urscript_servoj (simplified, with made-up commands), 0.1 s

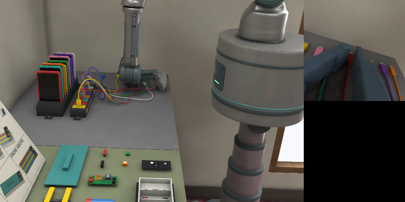R joints 12 81 97 -94 71 -7, 451 -325 19, -12 -94 -33, -99 9 9, 10. Torso joints 325. Base. Camera 444 1160 539, -4 -91 -40, -100 2 4
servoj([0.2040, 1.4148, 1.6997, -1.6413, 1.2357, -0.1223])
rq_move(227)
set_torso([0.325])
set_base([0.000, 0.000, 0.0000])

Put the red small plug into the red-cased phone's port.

servoj([0.2072, 1.3843, 1.7303, -1.6435, 1.2337, -0.1240])
rq_move(255)
set_base([0.000, 0.000, -0.0003])
